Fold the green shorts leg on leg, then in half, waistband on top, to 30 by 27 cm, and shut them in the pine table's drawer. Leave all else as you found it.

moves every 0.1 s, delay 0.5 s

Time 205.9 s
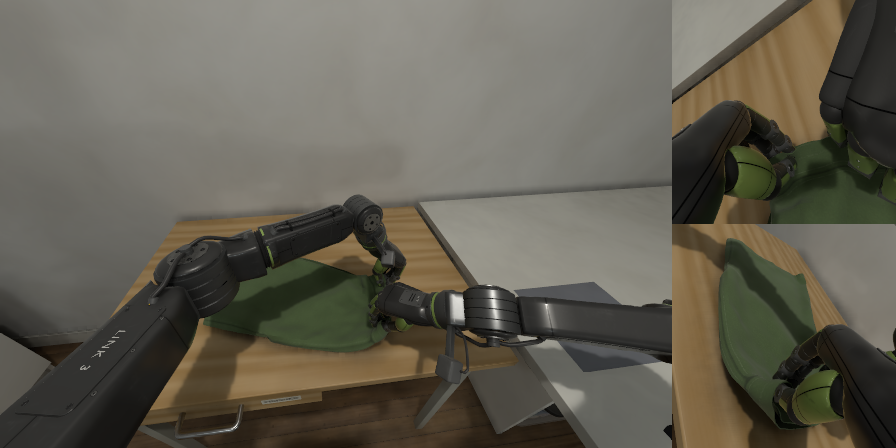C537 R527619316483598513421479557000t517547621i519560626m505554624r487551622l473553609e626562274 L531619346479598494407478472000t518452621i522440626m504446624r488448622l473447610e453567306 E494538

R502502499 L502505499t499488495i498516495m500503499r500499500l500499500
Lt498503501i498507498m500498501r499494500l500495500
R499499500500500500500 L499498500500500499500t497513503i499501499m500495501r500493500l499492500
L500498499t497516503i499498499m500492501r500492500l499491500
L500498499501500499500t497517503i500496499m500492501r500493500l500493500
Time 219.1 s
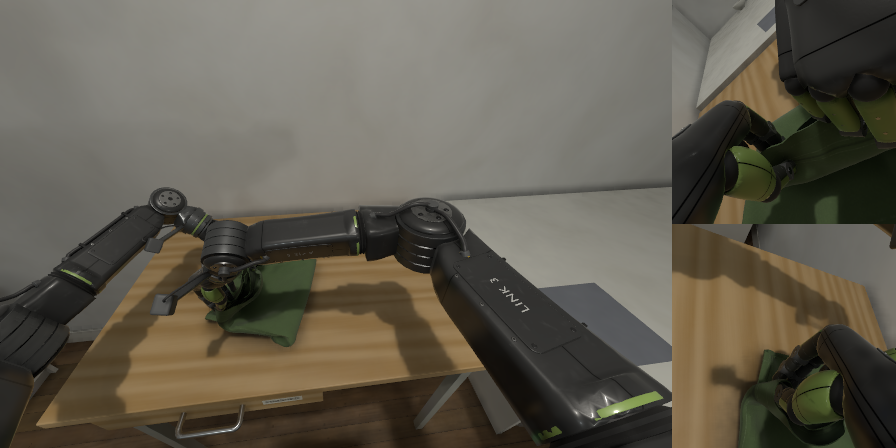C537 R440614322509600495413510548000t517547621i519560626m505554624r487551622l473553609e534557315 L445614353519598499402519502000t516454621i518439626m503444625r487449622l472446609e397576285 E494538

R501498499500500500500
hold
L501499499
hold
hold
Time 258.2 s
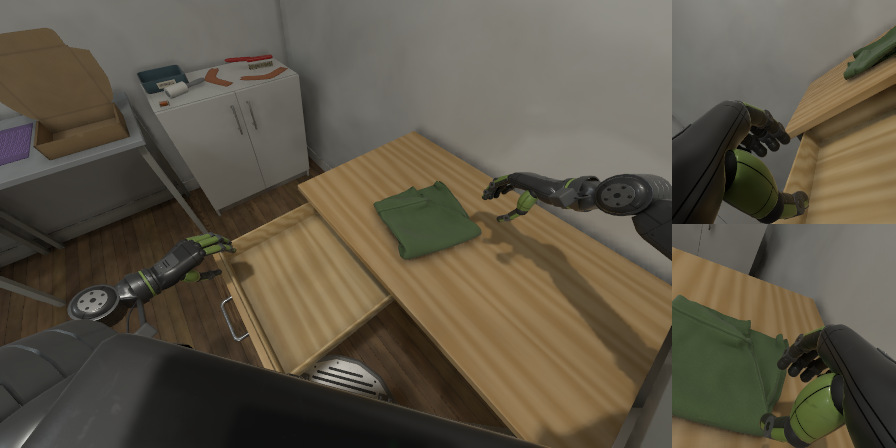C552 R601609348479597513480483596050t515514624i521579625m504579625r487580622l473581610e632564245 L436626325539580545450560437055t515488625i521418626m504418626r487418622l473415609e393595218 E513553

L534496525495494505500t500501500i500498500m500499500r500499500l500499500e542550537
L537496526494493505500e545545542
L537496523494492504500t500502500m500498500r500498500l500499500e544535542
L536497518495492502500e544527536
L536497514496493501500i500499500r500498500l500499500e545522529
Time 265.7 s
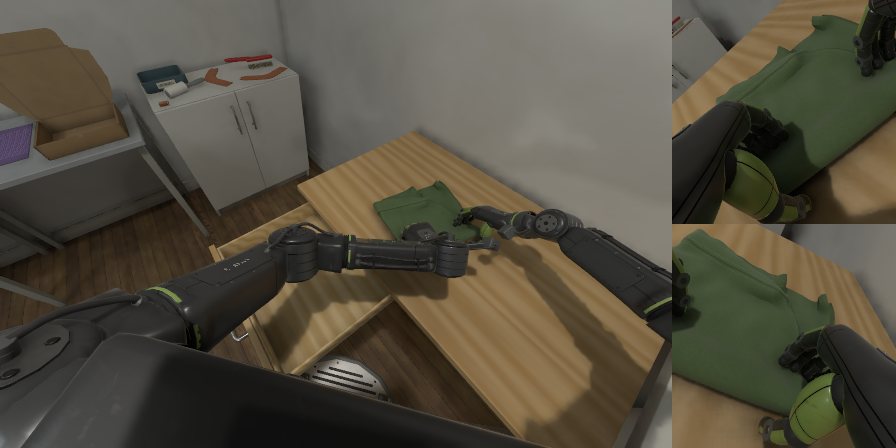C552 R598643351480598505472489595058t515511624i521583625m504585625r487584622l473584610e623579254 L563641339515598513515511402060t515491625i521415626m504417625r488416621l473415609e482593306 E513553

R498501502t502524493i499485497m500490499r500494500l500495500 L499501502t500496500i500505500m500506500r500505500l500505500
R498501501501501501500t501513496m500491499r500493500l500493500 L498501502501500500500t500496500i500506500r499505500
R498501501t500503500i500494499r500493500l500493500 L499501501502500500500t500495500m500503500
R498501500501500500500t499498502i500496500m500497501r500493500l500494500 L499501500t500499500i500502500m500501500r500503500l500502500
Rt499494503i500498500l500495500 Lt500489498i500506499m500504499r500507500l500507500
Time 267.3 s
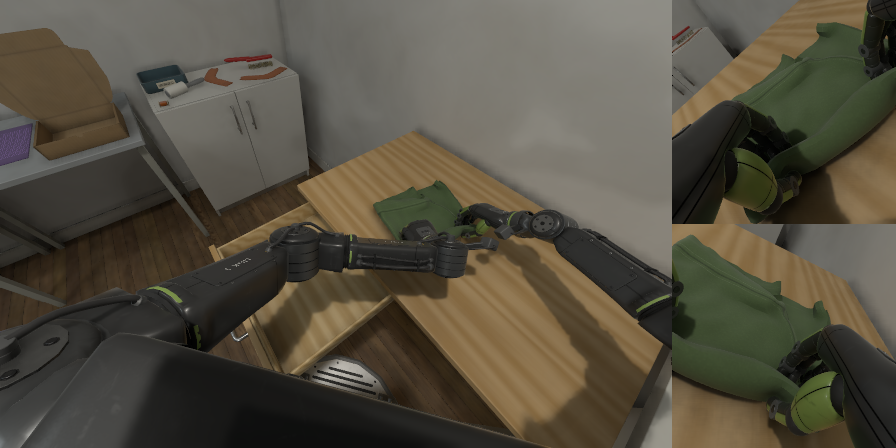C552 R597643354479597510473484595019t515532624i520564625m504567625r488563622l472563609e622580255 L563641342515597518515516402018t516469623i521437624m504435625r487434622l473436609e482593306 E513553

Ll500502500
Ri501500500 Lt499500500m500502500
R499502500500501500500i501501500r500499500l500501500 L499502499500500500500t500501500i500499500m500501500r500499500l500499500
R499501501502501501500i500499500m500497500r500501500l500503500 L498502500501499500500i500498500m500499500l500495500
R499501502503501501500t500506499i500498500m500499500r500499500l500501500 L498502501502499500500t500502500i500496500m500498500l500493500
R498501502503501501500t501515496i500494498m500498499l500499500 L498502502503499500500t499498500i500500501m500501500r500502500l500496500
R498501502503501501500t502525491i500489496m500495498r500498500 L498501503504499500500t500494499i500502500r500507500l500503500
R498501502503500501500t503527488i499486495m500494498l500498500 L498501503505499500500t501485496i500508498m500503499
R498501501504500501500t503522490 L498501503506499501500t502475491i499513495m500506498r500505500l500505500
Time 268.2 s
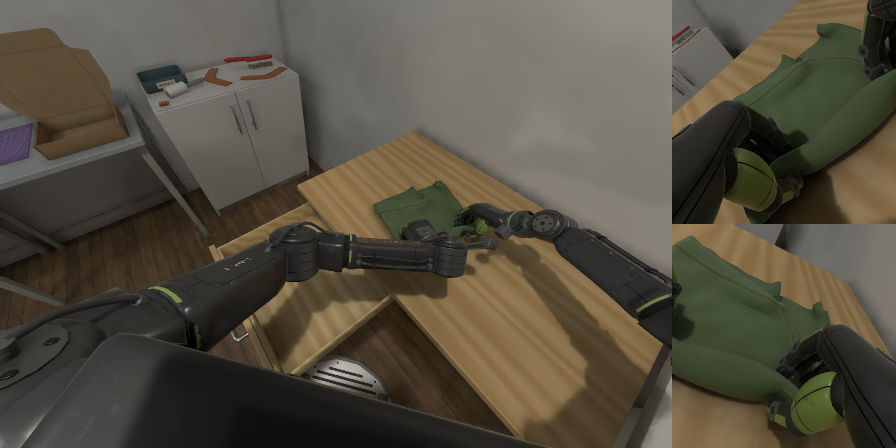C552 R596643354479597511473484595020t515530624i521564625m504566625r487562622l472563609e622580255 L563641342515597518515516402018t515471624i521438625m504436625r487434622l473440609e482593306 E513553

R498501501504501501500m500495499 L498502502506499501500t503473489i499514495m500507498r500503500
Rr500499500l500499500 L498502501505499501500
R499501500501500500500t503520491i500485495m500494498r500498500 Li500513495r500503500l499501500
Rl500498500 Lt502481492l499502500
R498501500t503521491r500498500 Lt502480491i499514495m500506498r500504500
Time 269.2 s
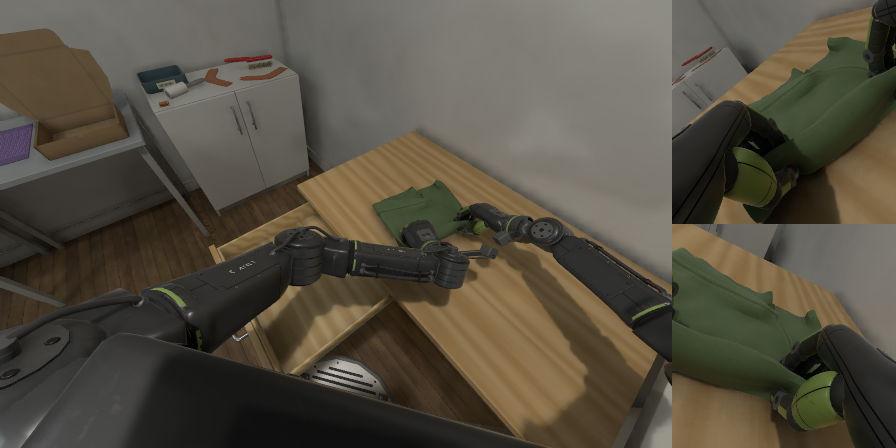C552 R596643356476595521475473593005t516541621i522561625m504562624r487560622l472561609e622583253 L563641345512594532517530406004t517460622i521440624m504441624r487441622l472440609e484593305 E513553

Rr501498500 Lr500503499
Lt502477489i500517494
hold
hold
Lt502476489m500507497l500501500
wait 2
R498496500 L497496500i500517493
R498489500 L497490500
R497481502t503522490 L497482501l500501500
R497475503i500483495 L498476502m501508497e499489508
R497472503 L498473504t502475489r500503499e499486510
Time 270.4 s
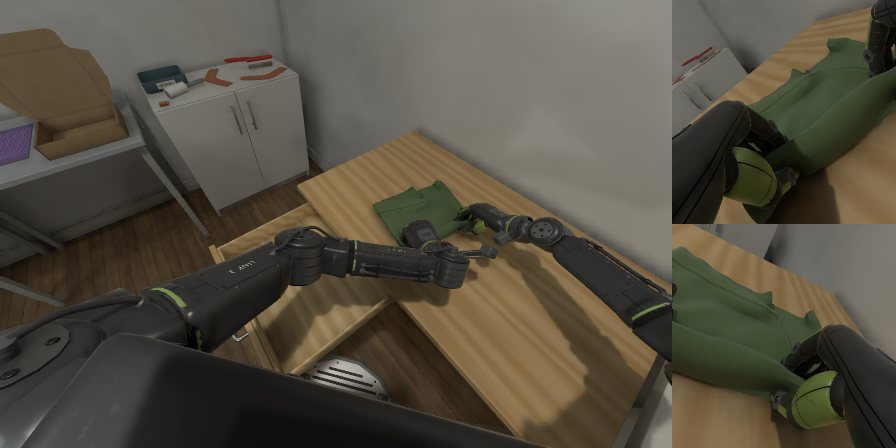C552 R596643356476595521475473593005t516542622i520562625m505561624r488559622l472559609e622583253 L563641345512594532517530406004t516460622i520441625m504443624r487444621l473444610e484593305 E513553

R497472504i500482494m500493498r500498499l500499500 L497473505
R496472506t503523489i499482493m500492497r500497499 L496473506
R496474508 L496474507t502475488i498518493l500501500e498485510
R495478508l500499500 L496478508m500509496r501503499e498481511
R495482507 L496482508e499484509
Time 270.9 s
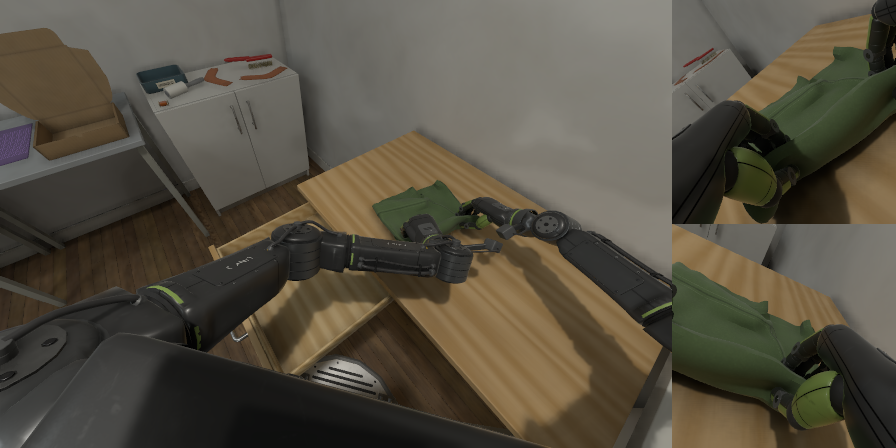C552 R595635357476595521475474593005t516542622i521562625m505561624r488558622l472559609e624579252 L562633345512594531517529406003t517460622i522441625m504442625r487444621l473445610e483589308 E513553

R497488504r500498500 L497489504i497518493e499492505
Le500498501
hold
Lt502474488l500501500
Li498519493
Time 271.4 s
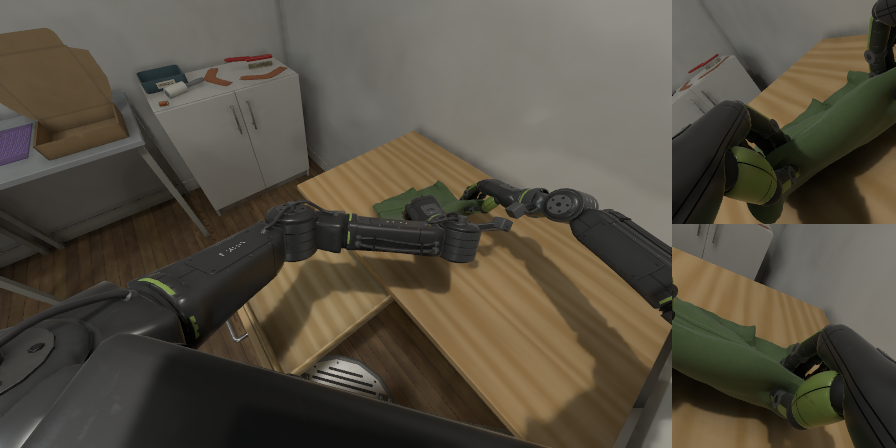C552 R594624361476595520476474593005t516541622i521561626m504561625r488557622l472558609e624575255 L561622349512594531517529406003t517460623i523441625m504442625r487445621l473446610e481583313 E513553

hold
R498498499 Lm501509496
R497498499
Lt503473487i500519492
Lm500509496
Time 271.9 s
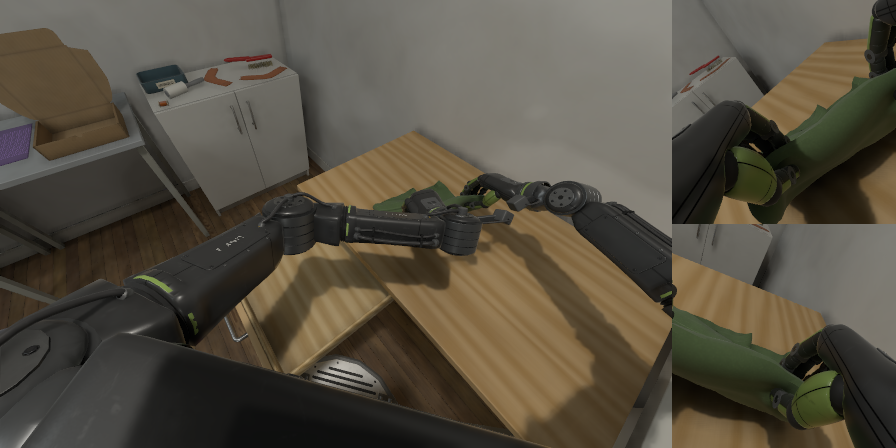C552 R594621362476595520475474593005t516541622i521561626m504561625r487557622l472557609e624574256 L560619350512594531517529406003t517460623i521441626m504443625r488446621l473446610e481581314 E513553

hold
hold
R497491503 L497492503
R495484507 L496485507i499519492l500501500
R494479510 L494480511e497484509
R494478512 L493479512e496478511
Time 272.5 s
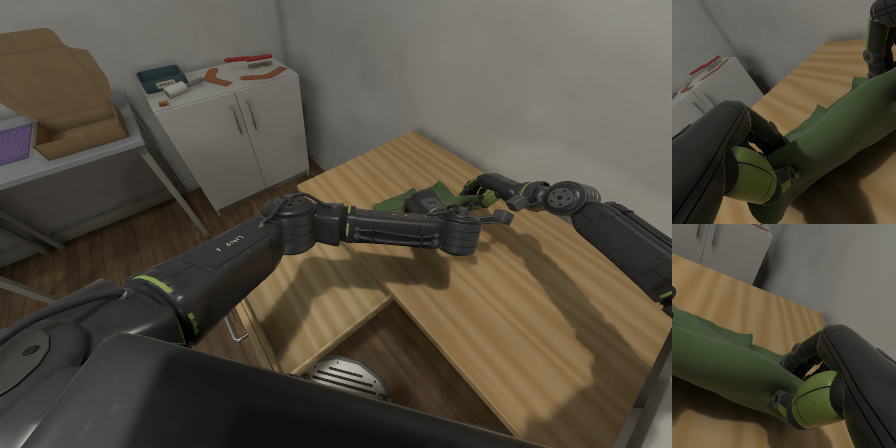C552 R593621362476595521475474593005t516541622i521561626m504561625r487557622l472557609e624574256 L560619350512594531517529406003t516460623i521441626m504443625r488446621l473447610e481581314 E513553

R493476514 L492477514e494479510
R491474515 L491475515e494478510
R490473516 L490474516e493474511
R489473518 L489473517
R488473519 L489474518e493482507
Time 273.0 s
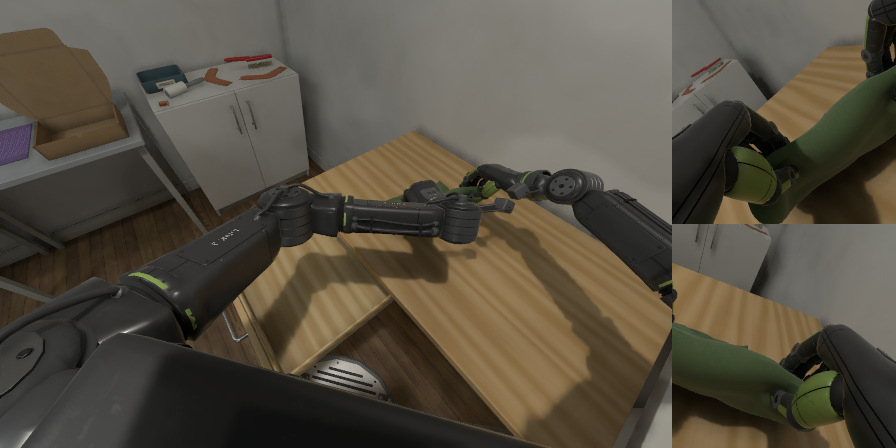C552 R592614366476595520475474593005t516541622i521561626m504561625r487557622l472557609e623572260 L559613354512594531517529406003t516460623i521441626m504443625r488446621l473448610e479576317 E513553

R487475519500499500500 L488475519500499500500e492477507
R484476518 L485475518500498500500e491476507
R481477516501498500500 L482477515500497500500
R479479514501497500500 L480479512
R477481513e484489520 L478481511500498500500
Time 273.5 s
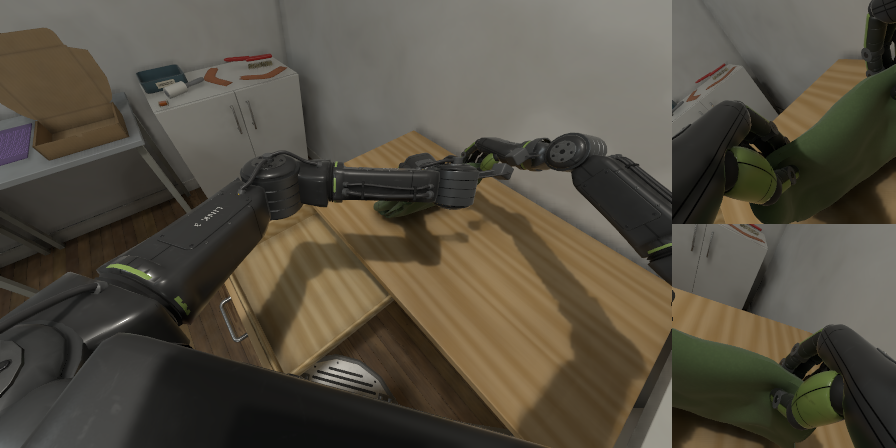C552 R587601376476595520475474593005t516541622i521561626m504561625r487557622l472557609e618567270 L554600363512594531517529406003t516460623i521441626m504443625r488446621l473448610e474564322 E513553

R477483511500498500500e485488517 L477482509500497500500
R478485510500498500500 L478485507500497500500
R480488508500498500500 L481487506
R483490506 L484489505500499500500
R490493503 L490493503
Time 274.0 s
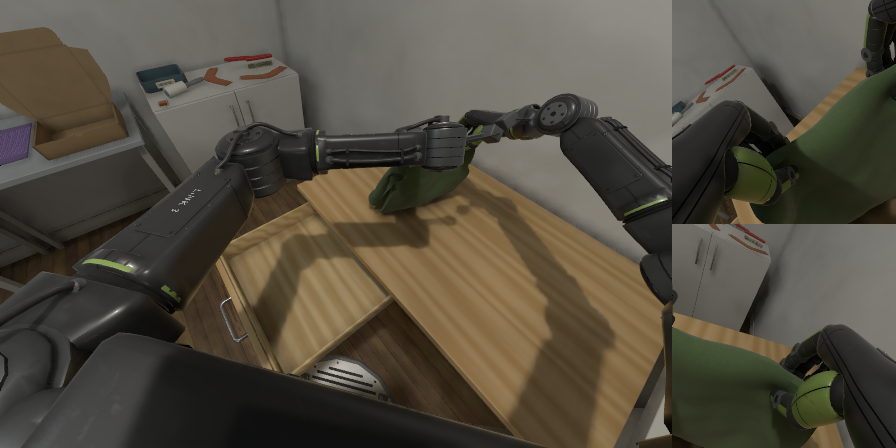C553 R577590385475595520472473592005t516541622i521561626m504561625r487557622l472557609e611561280 L545589372511594532521529407003t516460623i521441626m504443625r488446621l473448610e467556325 E513553

L496497500
hold
hold
hold
hold
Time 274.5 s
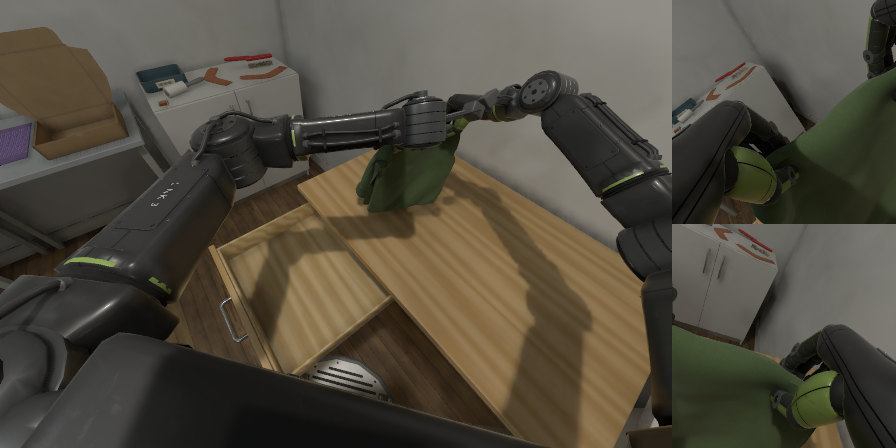C553 R569585389474595519469474591005t516541622i521561626m504561625r487557622l472557609e606558285 L537583375510594532524529407003t516460623i521441626m504443625r488446621l473448610e461554327 E513553

hold
hold
hold
hold
hold
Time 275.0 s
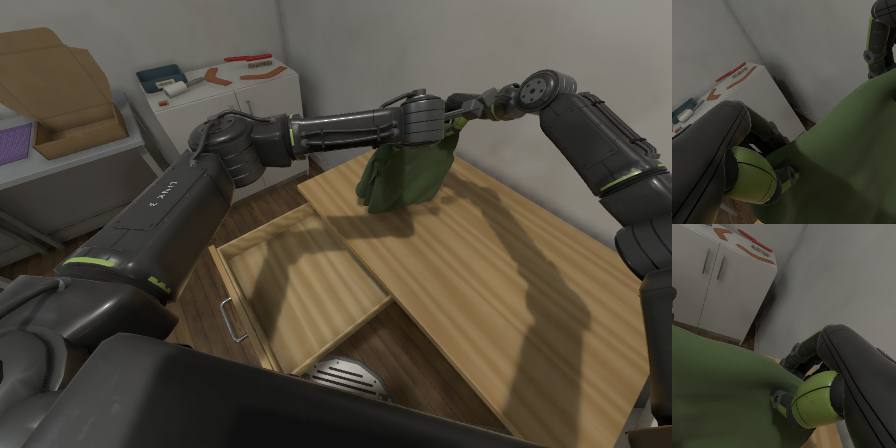C553 R569585390474595519470473591005t516541622i521561626m504561625r487557622l472557609e605558286 L537583375510594532524529407003t516460623i521441626m504443625r488446621l473448610e461553327 E513553

hold
hold
hold
hold
hold
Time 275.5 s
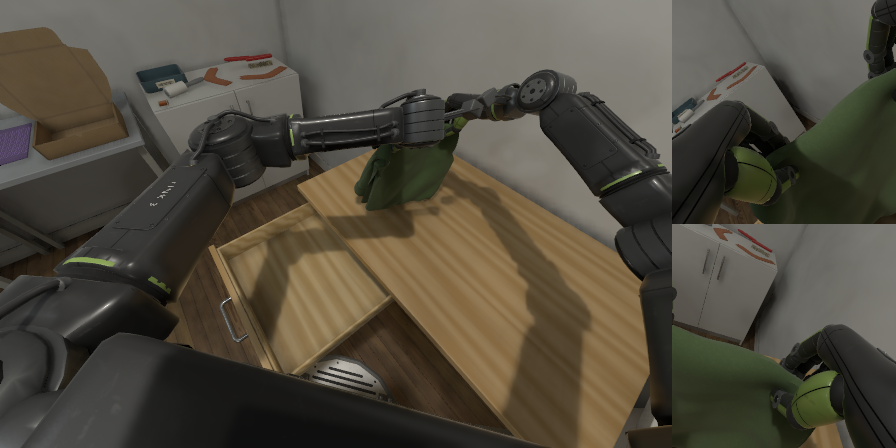C553 R569585389474595519470473591005t516541622i521561626m504561625r487557622l472557609e605558286 L537583375510594532524529407003t516460623i521441626m504443625r488446621l473448610e461553327 E513553

hold
hold
hold
hold
hold
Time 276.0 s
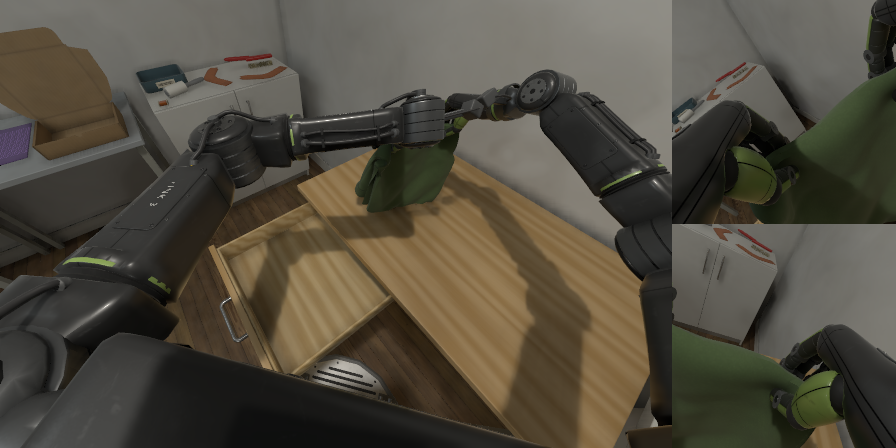C553 R569585389474595519470473592005t516541622i521561626m504560625r487557622l472557609e605558286 L537583375510594532524529407003t516460623i521441626m504443625r488446621l473448610e461553327 E513553

hold
hold
hold
hold
hold
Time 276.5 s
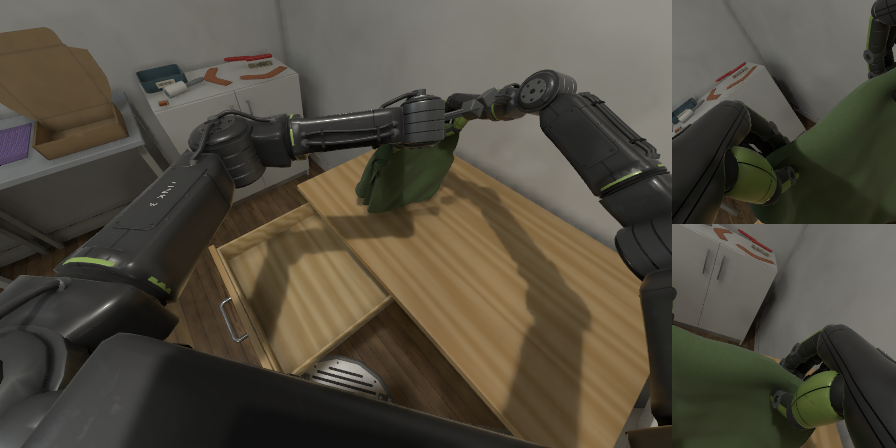C553 R569585389474595519470473591005t516541622i521561626m504561625r487557622l472557609e605558286 L537583375510594532524529407003t516460623i521441626m504443625r488446621l473448610e461553327 E513553

hold
hold
hold
hold
hold
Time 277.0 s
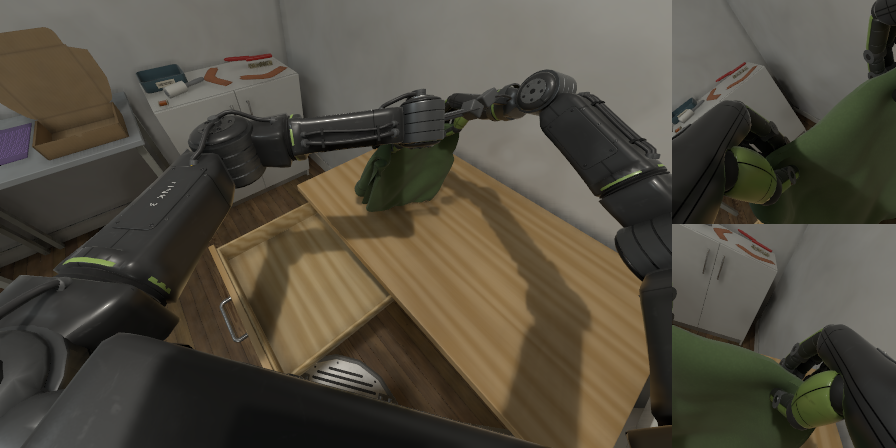C553 R569585389474595519470473591005t516541622i521561626m504561625r487557622l472557609e605558286 L537583375510594532524529407003t516460623i521441626m504443625r488446621l473448610e461553327 E513553

hold
hold
hold
hold
hold
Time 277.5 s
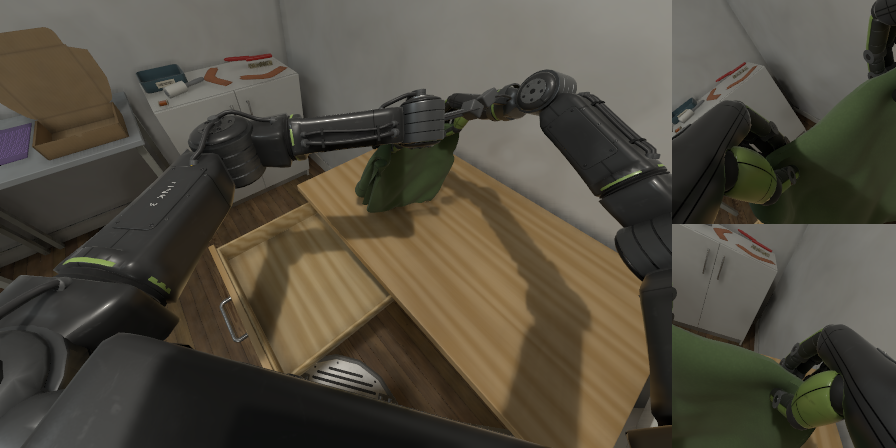C553 R569585389474595519470473591005t516541622i521561626m504561625r487557622l472557609e605558286 L537583375510594532524529407003t516460623i521441626m504443625r488446621l473448610e461553327 E513553

hold
hold
hold
hold
hold
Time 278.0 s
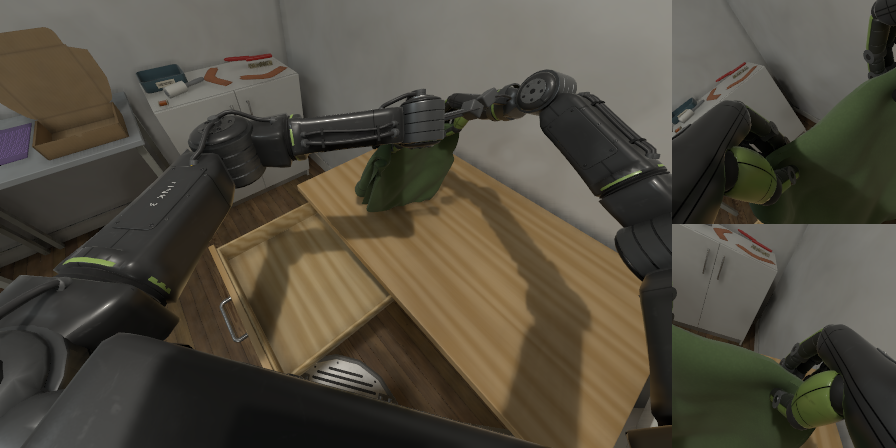C553 R569585389474595519470473591005t516541622i521561626m504561625r487557622l472557609e605558286 L537583375510594532524529407003t516460623i521441626m504443625r488446621l473448610e461553327 E513553

hold
hold
R492498499500499500500 L492498498500499500500
R485497499 L486498497
R480497498 L481497497500499500500
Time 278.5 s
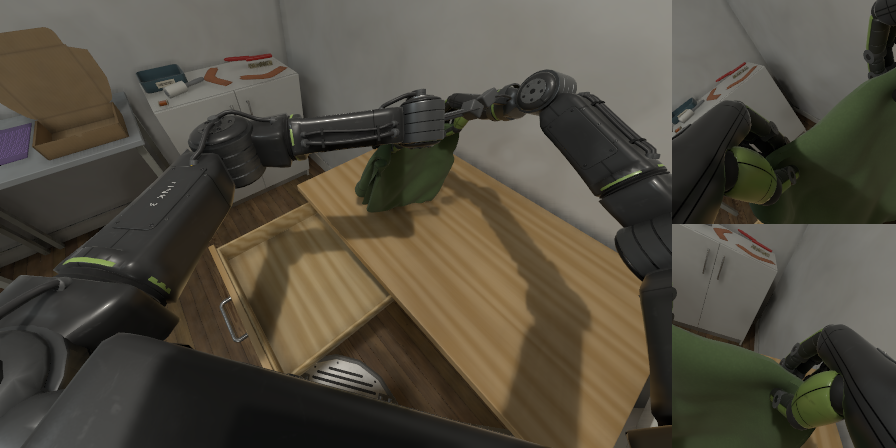C553 R569585389474595519470473591005t516541622i521561626m504561625r487557622l472557609e605558286 L537583375510594532524529407003t516460623i521441626m504443625r488446621l473448610e461553327 E513553

R479497498501499499500 L480497497500499499500
R478497498501498500500 L478497496500498499500e481499501
R477497498500498500500 L477497496500498500500e481496501
R474497497 L476497496
R473498496500498500500 L474498495500498501500
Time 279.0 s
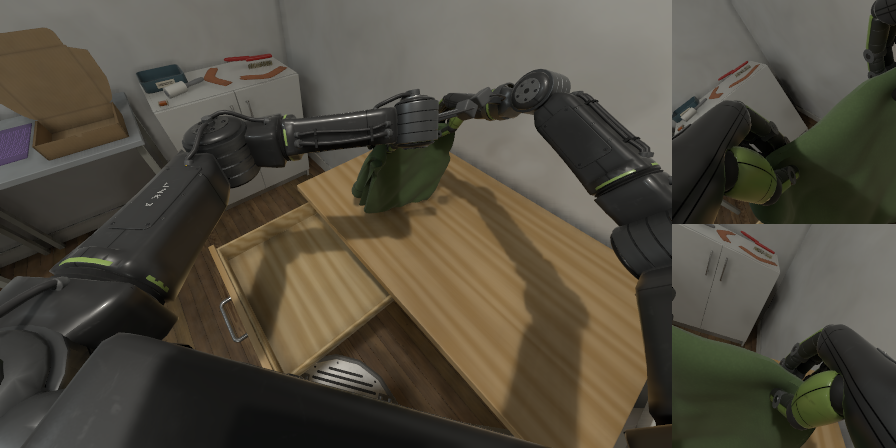C553 R564585389474595519469474591005t516541622i521561626m504560625r487557622l472557609e604558286 L532583374510594532525529407003t516460623i521441626m504443625r488446621l473448610e457554327 E513553

R472495497 L473497495
R470497497500498500500 L472498494500498500500
R470498496500498500500e488496509 L471498494500498500500
R469498495500498500500 L470498493500498500500
R468498495500498500500 L469498493500498500500
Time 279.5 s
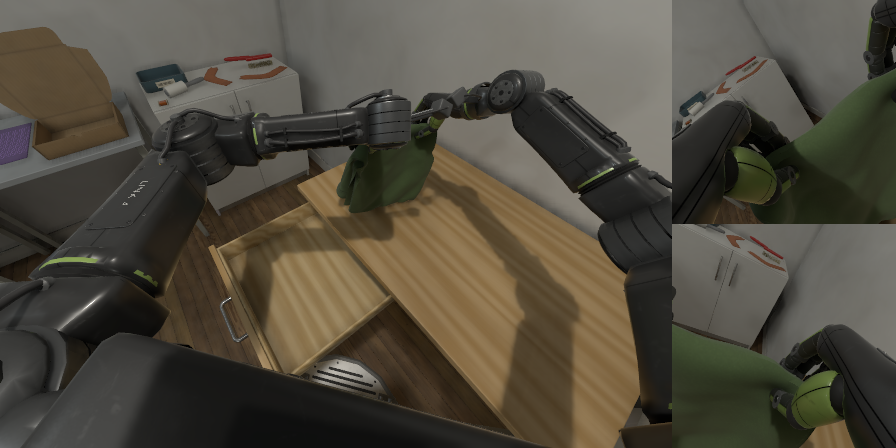C553 R552584389474595518466473590005t516541622i521561626m504560625r487557622l472557609e601558289 L520582373509594532528529408003t516460623i521441626m504443625r488446621l473448610e446553328 E513553

R467498494500498500500 L468499492500497500500
R467498493500498500500 L468499491e472498492
R467498493500498500500 L468498491500498500500
R467498493500497500500 L468497490500497500500
R467500491 L468500489
